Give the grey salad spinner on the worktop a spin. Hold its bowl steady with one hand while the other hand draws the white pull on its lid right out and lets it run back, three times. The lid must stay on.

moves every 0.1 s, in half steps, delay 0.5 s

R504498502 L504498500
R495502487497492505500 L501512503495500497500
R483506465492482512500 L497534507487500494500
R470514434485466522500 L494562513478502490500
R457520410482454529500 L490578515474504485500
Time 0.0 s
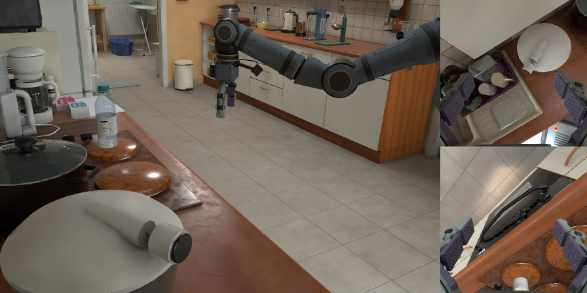C522 R507586539500600500473500404106e582555518 L512496359433573489499514599106e601504325

R448526391478444536500 L492592516470506483500
R447524379476442541500 L497600516467508482500
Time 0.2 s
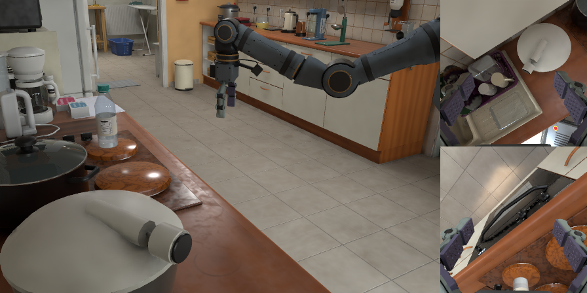C522 R508586539500600500473500404106e582555519 L512496359433573489499514599106e601504325

R451522376474440545500 L506606520467510482500
R453522373473442547500 L510612520466512479500
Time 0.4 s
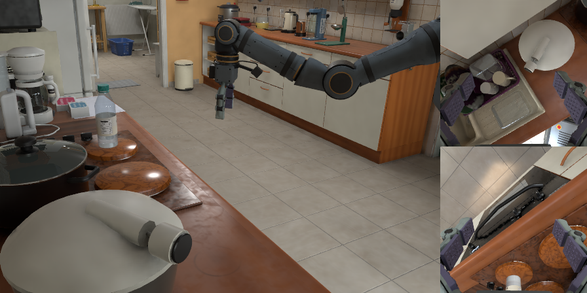C522 R506587537497600498478498403106e582556518 L512499360434574487500517599106e601503325

R454522371474442550500 L518614522466514479500
R455522367474446550494 L524612523468516480500
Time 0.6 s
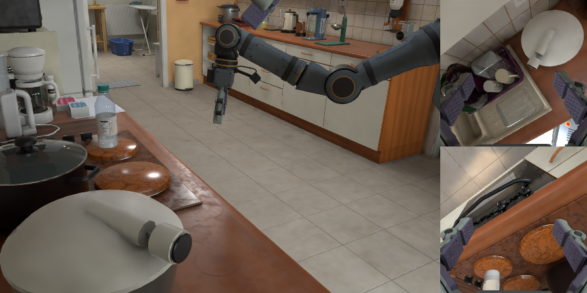C522 R503589529490599492491491401106e583558515 L510506361437575482502525597106e599505325

R457520364473446551500 L532608522470518479500
R460518358472448553491 L534604521472520480500
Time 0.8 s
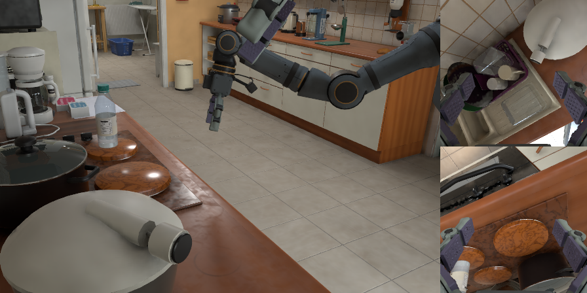C522 R496592515479596480516483403106e584561511 L509517363442577474506537593106e597505326

R464518358474452554500 L540596519476522480500
R469516361476460555500 L541586520480520481500
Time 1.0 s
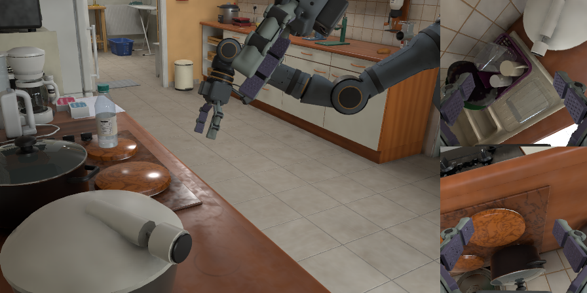C522 R493593507472591471531480407106e586563508 L509525364445577469511544589106e596504326

R475512377479468548500 L542574518484518483500
R484510399483476540500 L540562513485516486500
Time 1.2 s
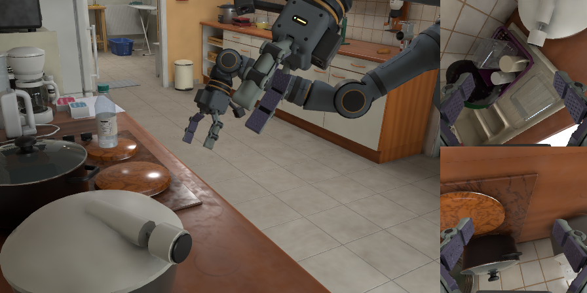C522 R488596495465584458550479416106e587565505 L511535366448577462518553583106e594502327

R491504436490486526500 L531542513492512489500
L518520509
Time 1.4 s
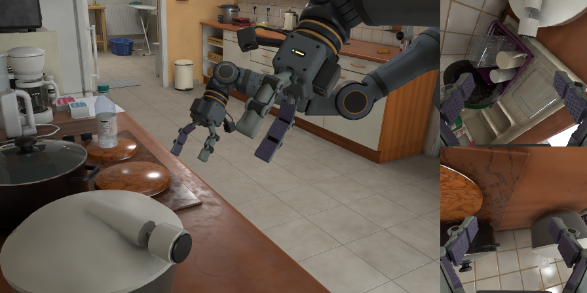C522 R483598479460571442570483431097e586565502 L514548368451576457528560575106e593499328

R502498492497500505500
L504498500
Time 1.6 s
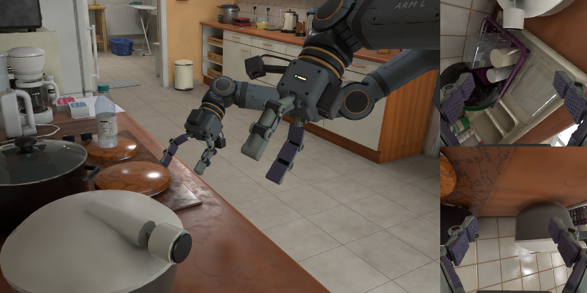C522 R480600466458560432580491441097e586564499 L518556370452576456536563569106e591501329

hold
R504496502500500500500
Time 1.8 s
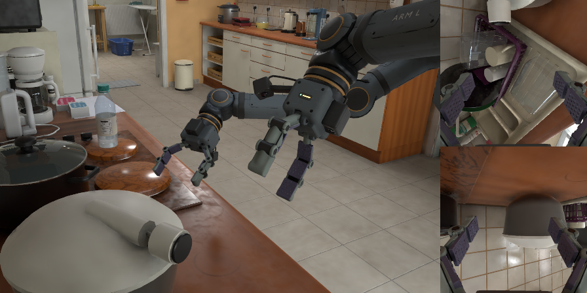C522 R478601457456552426585498448097e585563497 L521561371453576454542565564106e589497331

hold
hold
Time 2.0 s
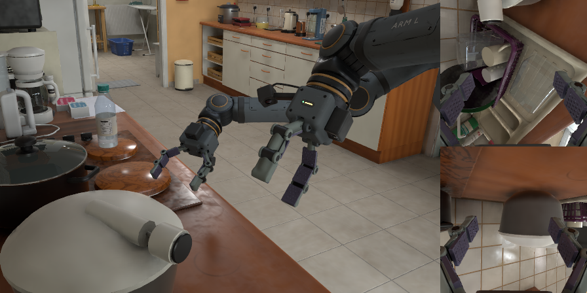C522 R478601455456550425586500449097e584562496 L522563372454576455544564563106e588498331

L505496498
hold
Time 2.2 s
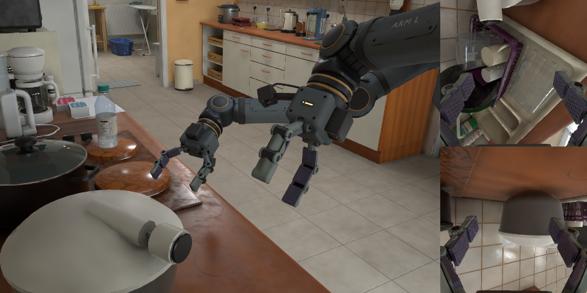C522 R478601455455549425586500449097e584562496 L522563372454576455544564563106e588497331

hold
hold
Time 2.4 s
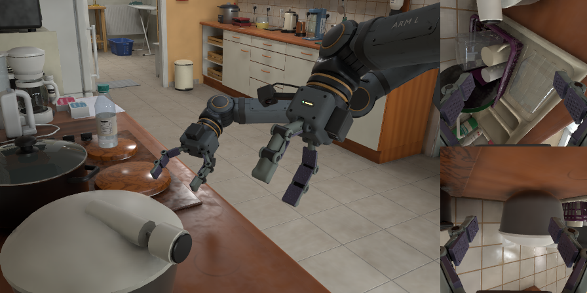C522 R478601455455549425586500449097e584562496 L522563372454576455544564563106e588498331

hold
hold
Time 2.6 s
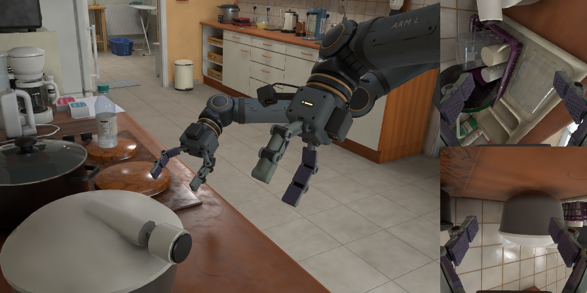C522 R478601455455549425586500449097e584562496 L522563372454576455544564563106e588498331

L504496500
L499494497505494504500
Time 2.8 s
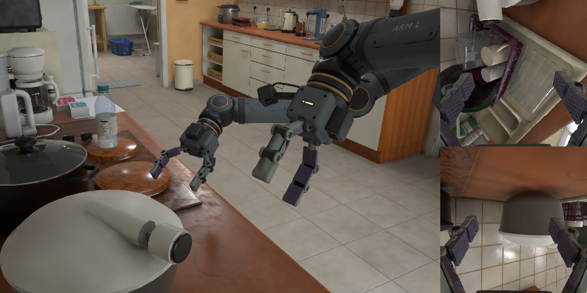C522 R478601455455549425586500449097e584562496 L522563372454576455544564563106e589501330

L489492495513482511500
L478488490524466518500
L469484485535452524500
L460480483545440531500
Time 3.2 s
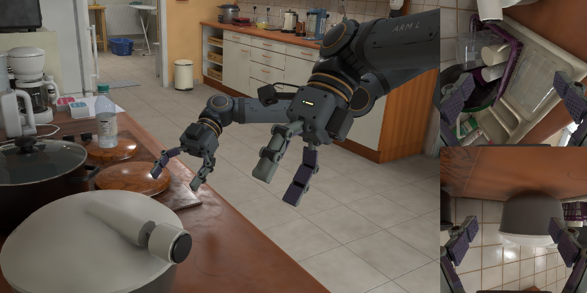C522 R478601455455549425586500449097e584562496 L522563372454576455544564563106e589501330

L453478477556426536500e504562487
L449478473563414539500e503576488
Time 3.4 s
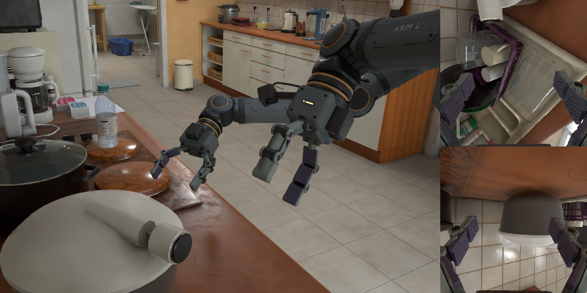C522 R478601455455549425586500449097e584562496 L522563372454577455543564564106e589502329

L445480471572406539500
L441484469577398539500
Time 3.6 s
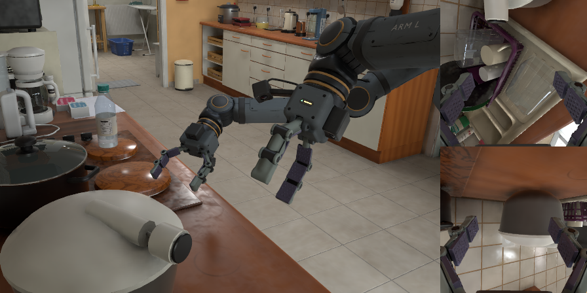C522 R478601455455549425586500449097e584562496 L520562371454577456534561571106e589501329

L442488472583390536500
L442492477587386531500
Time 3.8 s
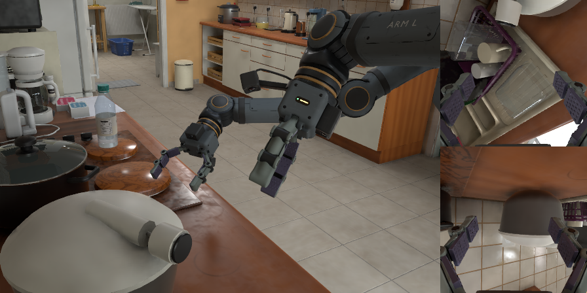C522 R478601455455549425586500449097e584562496 L516560370455579458515553583106e590504328

L444496482590386526500
L445502489591386519500
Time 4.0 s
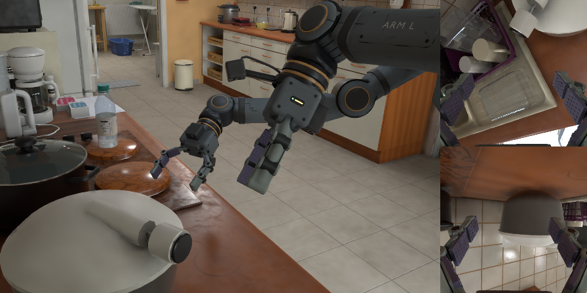C522 R478601455455549425586500449097e584562496 L511559367456582463487535593106e590511327

L448506497590390512500
L450510507587394504500
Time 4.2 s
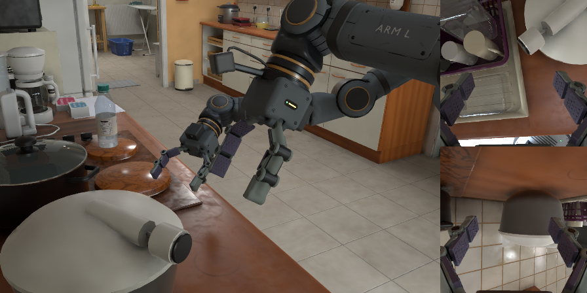C522 R478601455455549425586500449097e584562496 L506557364457585469455510589106e589518327

L453512515581402497500
L457514524575412492500
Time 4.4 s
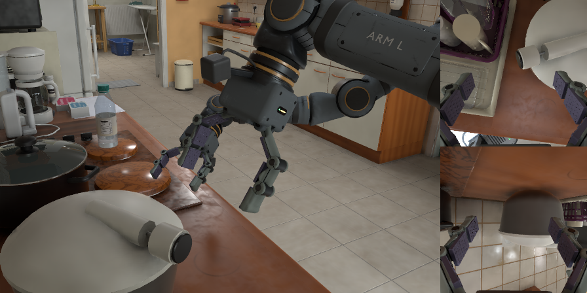C522 R478601455455549425586500449097e584562496 L501557363458587475433489574106e588526328

L463512526568424488500
L468510529560434487500
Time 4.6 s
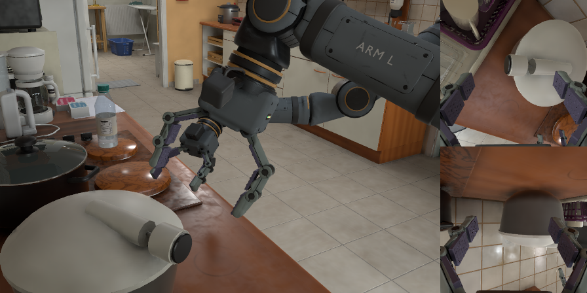C522 R478601455455549425586500449097e584562496 L496557361458590486414466539106e586531329

L475508528551446487500
L481506526539458488500
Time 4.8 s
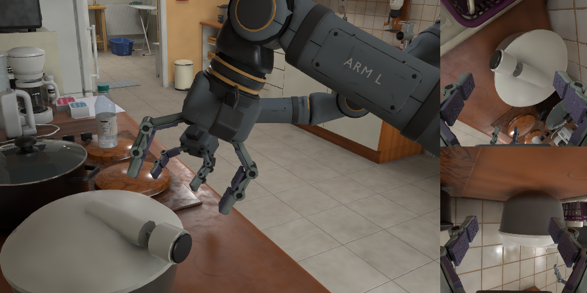C522 R478601455455549425586500449097e584562496 L491557361459591497409458497106e583537332

L488504521529470490500
L493500514517482493500
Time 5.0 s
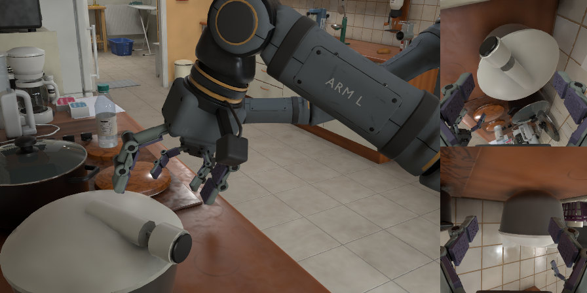C522 R478601455455549425586500449097e585562496 L485559363460591511418469452106e579542336

L498500508508492497500
L503498504
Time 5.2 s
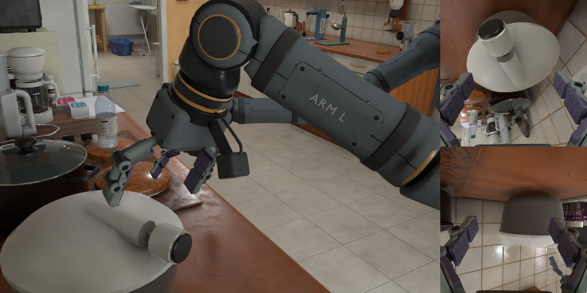C522 R478601455455549425586500449097e585562496 L482560365460589520430485431106e576545339

hold
hold
